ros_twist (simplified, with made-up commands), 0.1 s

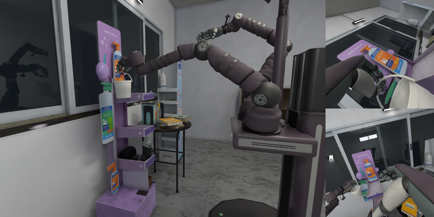R 370 -303 1229, 51 64 -58, 85 -48 22, 114, tips 15 -24 137, 21 109 141, 4 109 141, -13 110 136, -28 111 118. L 888 14 972, 75 -26 -61, -31 67 -68, 0, tips 14 -40 138, 21 -47 141, 4 -45 140, -13 -42 136, -27 -45 121. Camera 228 1038 894, 33 -93 -14, -94 -34 -1

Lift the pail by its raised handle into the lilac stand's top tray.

right_twist: {linear: {x: 0.000, y: 0.000, z: 0.000}, angular: {x: 0.00, y: 0.00, z: 0.00}}
right_gripper: {position: 0.114}
right_thumb: {thumb_x: 0.000, thumb_y: 0.000, thumb_z: 0.000}
right_index: {index_x: 0.000, index_y: 0.000, index_z: 0.000}
right_middle: {middle_x: 0.000, middle_y: 0.000, middle_z: 0.000}
right_ring: {ring_x: 0.000, ring_y: 0.000, ring_z: 0.000}
right_little: {little_x: 0.000, little_y: 0.000, little_z: 0.000}
left_twist: {linear: {x: -0.002, y: -0.177, z: 0.115}, angular: {x: -0.04, y: -0.11, z: -0.02}}
left_gripper: {position: 0.000}
left_thumb: {thumb_x: 0.000, thumb_y: 0.000, thumb_z: 0.000}
left_index: {index_x: 0.000, index_y: 0.000, index_z: 0.000}
left_middle: {middle_x: 0.000, middle_y: 0.000, middle_z: 0.000}
left_ring: {ring_x: 0.000, ring_y: 0.000, ring_z: 0.000}
left_little: {little_x: 0.000, little_y: 0.000, little_z: 0.000}
